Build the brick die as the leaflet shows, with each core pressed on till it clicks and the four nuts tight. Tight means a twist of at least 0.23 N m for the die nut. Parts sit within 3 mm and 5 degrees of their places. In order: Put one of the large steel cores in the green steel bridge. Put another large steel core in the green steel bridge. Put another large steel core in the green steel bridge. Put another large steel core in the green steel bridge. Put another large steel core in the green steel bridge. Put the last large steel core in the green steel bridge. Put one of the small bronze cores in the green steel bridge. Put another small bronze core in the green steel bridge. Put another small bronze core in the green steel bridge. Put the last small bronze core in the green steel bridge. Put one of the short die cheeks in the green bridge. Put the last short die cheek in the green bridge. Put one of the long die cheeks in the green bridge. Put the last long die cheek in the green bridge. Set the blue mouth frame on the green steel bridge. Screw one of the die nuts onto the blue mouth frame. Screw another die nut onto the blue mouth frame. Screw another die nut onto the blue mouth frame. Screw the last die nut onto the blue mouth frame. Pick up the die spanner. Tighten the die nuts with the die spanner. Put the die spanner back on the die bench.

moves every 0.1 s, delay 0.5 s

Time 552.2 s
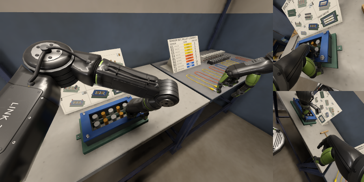C539 R589559326501600500413501550019t515523624i515571626m507543574r490540566l479540560e631549257 L503593322499600499586500449011t517472606i518434608m506457574r490460566l479461559e454526309

L480499499i500502500
L482499487i500500501
L487498480i500499500
L490499479
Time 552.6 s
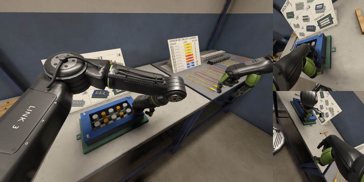C539 R589560326500600500413501550019t515523624i515571626m507543574r490540566l479540560e631549257 L508593328499600499586500450012t517472606i518434608m506457574r490460566l479461559e456532310

L497500488t495497499i500499500
L506499498t498499500
L510499506
L508499509
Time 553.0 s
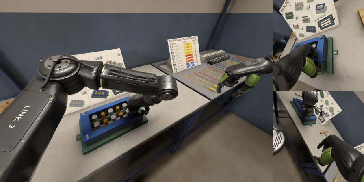C539 R589560326500600500413501550019t515523624i515571626m507543574r490540566l479540560e631549257 L501593327500600499586500449013t522474607i518436608m506457574r490460566l479461559e449531310

Lt501500500
L500499500
L499499499
hold
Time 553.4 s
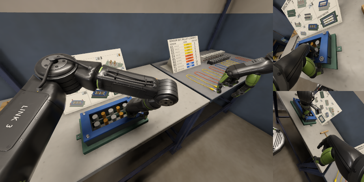C539 R589560326500600500413501550019t515523624i515571626m507543574r490540566l479540560e631549257 L502593324499600499586500449011t517471606i518435608m506457574r490460566l479461559e451532311

hold
hold
L496499494e499494498
L494499489e498491497
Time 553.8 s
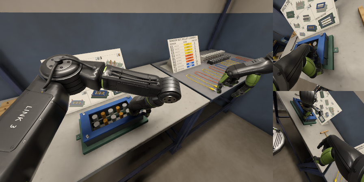C539 R589560326500600500413501550019t515523624i515571626m507543574r490540566l479540560e631549257 L503593326499600499586500449011t518471606i518435608m506457574r490460566l479461559e452532311

L497498487e501492497
L502498489e504498499
L507499500e508502500
L511500511e512504500
L513500516e513503499
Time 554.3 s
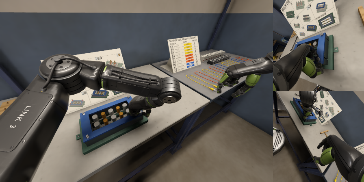C539 R589560326500600500413501550019t515523624i515571626m507543574r490540566l479540560e631549257 L503593324499600499586500449011t518471606i518435608m506457574r490460566l479461559e451530310

L512499518
L501500515i501506499
L486500511
L480499499i500501500
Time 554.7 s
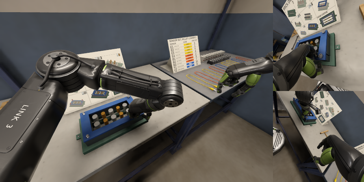C539 R589559326500600500413500550019t515523624i515571626m507543574r490540566l479540560e631549257 L505593323499600499586501450011t518471606i517433608m506457574r490460566l479461559e454530310

L482499487
L487499480
L490499479i500499500
L496499488t495497499
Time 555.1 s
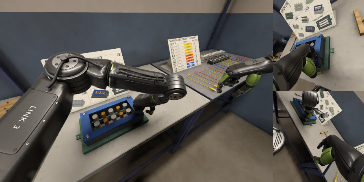C539 R589560326500600500413500550019t515523624i515571626m507543574r490540566l479540560e631549257 L506593330499600499586500450011t518472606i518435608m506457574r490460566l479461559e453530310

L506499499
L510500505t499500500
L508499508
L504499506t500501500
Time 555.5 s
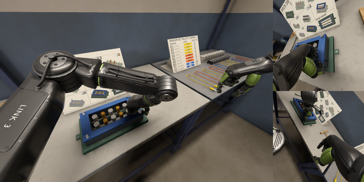C539 R589559326500600500413500550019t515523624i515571626m507543574r490540566l479540560e630549257 L500593325499600499586500449012t520473607i518435608m506457574r490460566l479461559e448529310

L500499501
hold
hold
Lt500495500i500505500
